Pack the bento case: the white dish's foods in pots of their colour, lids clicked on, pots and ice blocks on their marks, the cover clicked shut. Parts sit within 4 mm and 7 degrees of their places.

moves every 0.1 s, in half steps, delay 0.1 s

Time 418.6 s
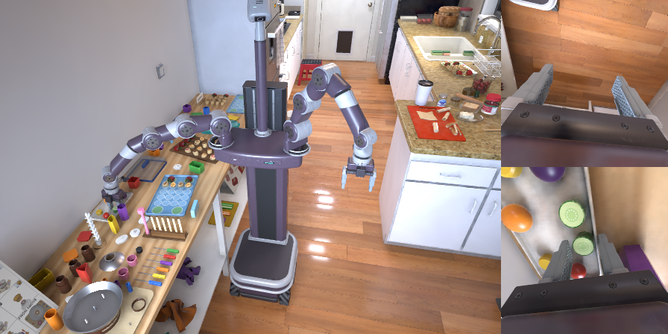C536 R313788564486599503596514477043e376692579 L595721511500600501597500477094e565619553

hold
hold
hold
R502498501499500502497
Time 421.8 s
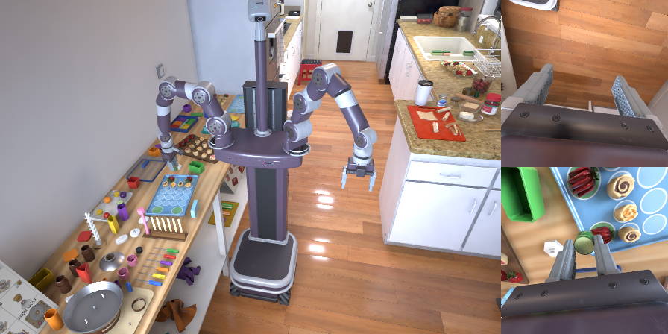C536 R381771632504599512465513407031e398648617 L596721511500600500597500477094e565619553

R594500593501556498500
R587498586501544498500
R555498554501526498500
R520498521
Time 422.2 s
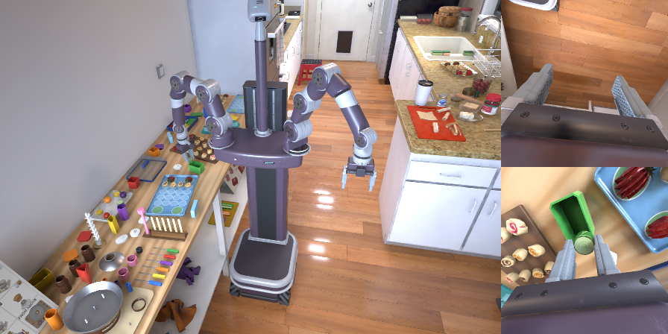C536 R399771650509599509434513426031e409647632 L596721511500600500597500477094e565619553

hold
hold
hold
hold
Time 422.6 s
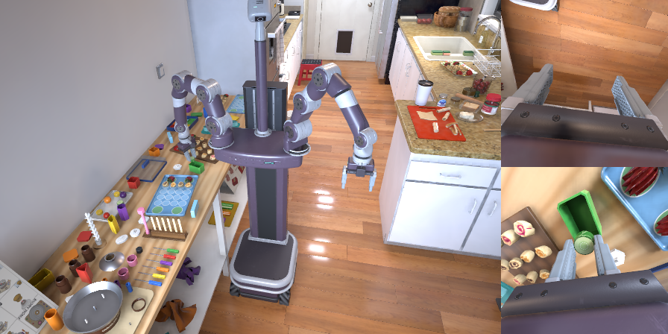C536 R400771651509599510433514427031e410647634 L596721511500600500597500477094e565619553

R499500502
hold
hold
hold
R507518497501502498500
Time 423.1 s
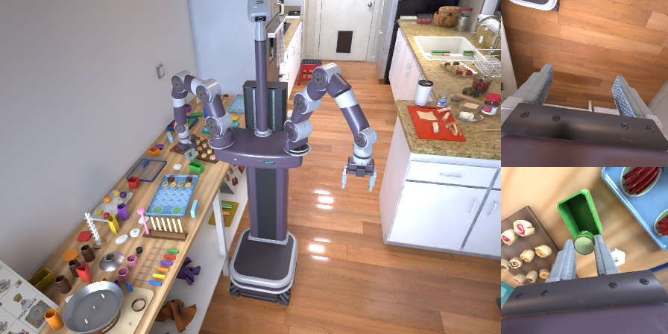C536 R400771651509599510433514427031e410647634 L596721511500600500597500477094e565619553

R512534493503504499500
R509530494
R502518497
R501508498
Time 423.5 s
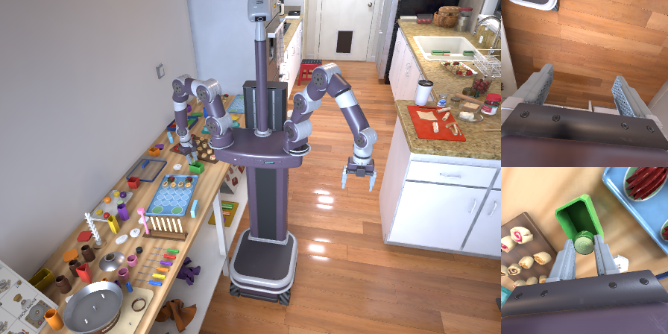C536 R402777650510599511432515429031e410652633 L596721511500600500597500477094e565619553

hold
hold
R500498500500500500512
hold
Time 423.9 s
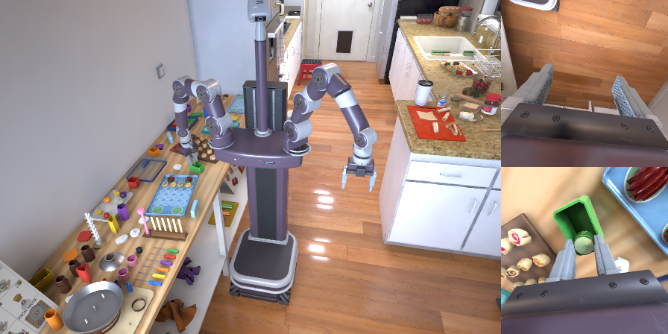C536 R402778650510599511432515429031e410653633 L596721511500600500597500477094e565619553

hold
hold
R495494497498496499500
R474460478497472498500
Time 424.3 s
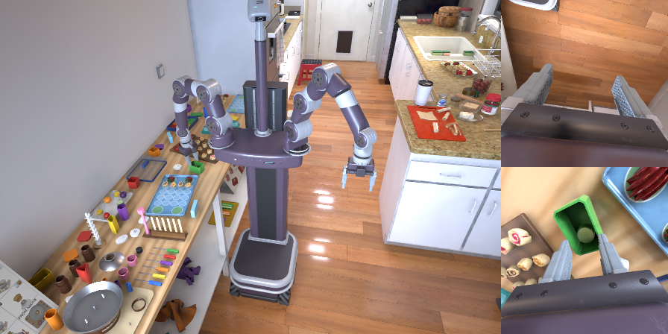C536 R402778650510599511432515429043e410653633 L596721511500600500597500477094e565619553

R449426458494448498500e466426472 Le500502500
R426430438493436503500
R411456425495434507500
R401480418497434508500
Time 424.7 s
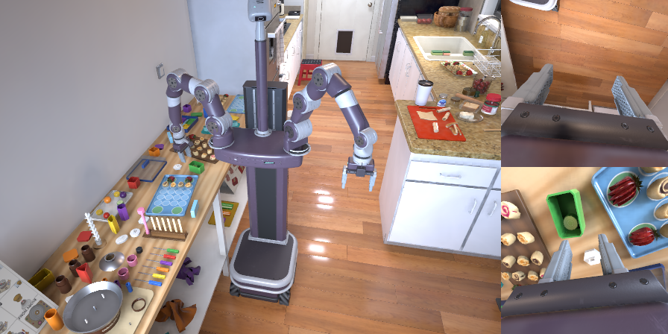C536 R392766642507599510457512410043e405642628 L596721511500600501597500477094e565619553

R399492414496432509500
R397498413495432511500
R400500412493434510500
R400500412493434510500
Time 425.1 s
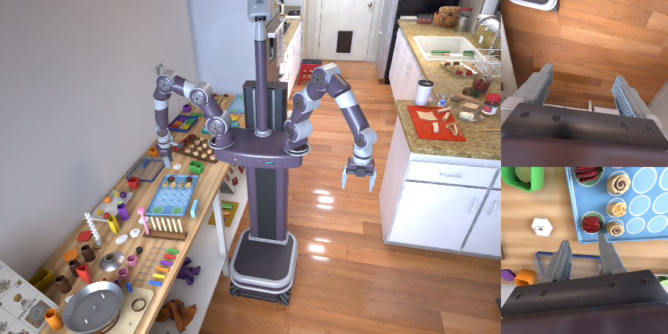C536 R371764625496599509504509401043e396640615 L596721511500600501597500477094e565619553

R402500413492434509500
R403500412491432506500
R402498409492432504500
R402498409491432503500
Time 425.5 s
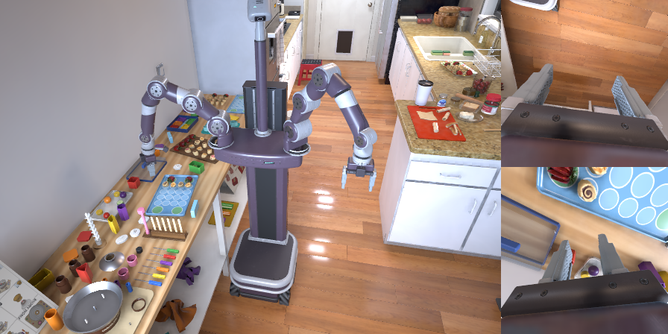C536 R351764606489599500549506413043e387644606 L596721511500600501597500477094e565619553

R403500412491432503500
R403510415492434502500
R407524420492436502500
R412550430492444502500
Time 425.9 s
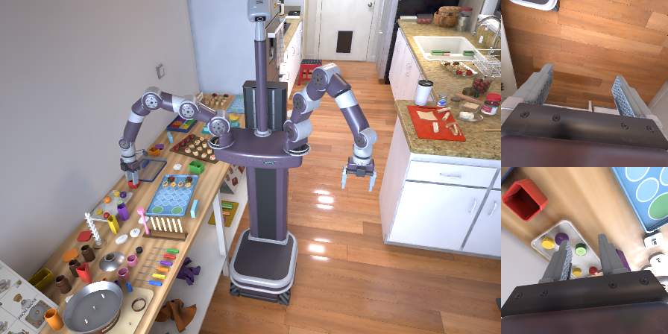C536 R331765587492599490585502447043e380655598 L596721511500600501597500477094e565619553

R422566447493454500500
R455546470496474502500
R485518490
hold
